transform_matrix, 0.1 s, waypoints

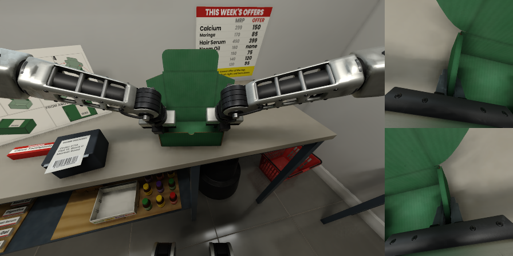R 507 -99 35, 55 0 -83, 1 -100 1, 10. L 499 111 24, 52 1 -85, 2 -100 0, 9. Base. Head 0 42. Camera 120 0 365, 74 0 -67, 0 -100 0
right matrix: 0.833 0.014 0.553 0.507 0.016 -1.000 0.002 -0.099 0.553 0.007 -0.833 0.035; gripper: 0.010
left matrix: 0.853 0.019 0.521 0.499 0.016 -1.000 0.010 0.111 0.521 0.000 -0.853 0.024; gripper: 0.009
base: 0.000 0.000 0.000
head: 0.002 0.735

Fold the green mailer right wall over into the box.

right matrix: 0.840 0.014 0.542 0.508 0.014 -1.000 0.004 -0.098 0.542 0.004 -0.841 0.020; gripper: 0.007
left matrix: 0.839 0.025 0.544 0.502 0.019 -1.000 0.016 0.112 0.544 -0.003 -0.839 0.010; gripper: 0.000
base: 0.000 0.000 -0.001
head: 0.015 0.735
